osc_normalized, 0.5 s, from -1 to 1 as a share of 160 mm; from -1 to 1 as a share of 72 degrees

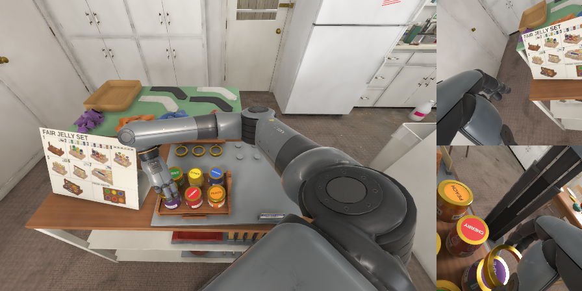R 469 -69 157, 3 4 -100, -100 5 -3, 62, tips 17 7 123, 27 86 125, 6 86 125, -14 43 56. L 416 421 444, 0 0 -100, -100 0 0, 96, tips 17 13 122, 29 -106 123, 6 -107 125, -18 -107 121. Base. Head -35 46. Camera 116 -46 693, 57 -40 -72, -57 -82 0

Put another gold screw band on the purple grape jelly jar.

[-0.003, -0.007, -0.149, 0.027, -0.018, 0.000, 0.02, -0.005, -0.013, 0.000, 0.000, 0.008, -0.006, 0.000, 0.008, 0.000, 0.000, 0.000, 0.000, 0.000, 0.000, 0.000, 0.000, 0.000, 0.000, -1.00, 0.000, 0.000, 0.000, 0.000, 0.000, 0.000, 0.000, 0.000, 0.000, 0.000, 0.000, 0.000, 0.000, 0.000, 0.000, 0.000, 0.000]
